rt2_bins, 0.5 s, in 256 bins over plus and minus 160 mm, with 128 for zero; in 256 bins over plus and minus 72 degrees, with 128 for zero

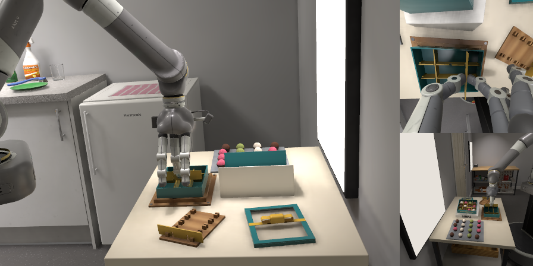R 537 -23 83, -4 -8 -100, -49 -86 9, 0, tips 0 -12 176, 30 97 176, 0 9 178, -30 96 176. Base. Camera 167 -1112 515, 36 89 -28, 91 -40 -9

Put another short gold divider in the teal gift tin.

0 128 128 118 128 128 128 255 128 128 128 128 128 128 128 128 128 128 128 128 128 128 128
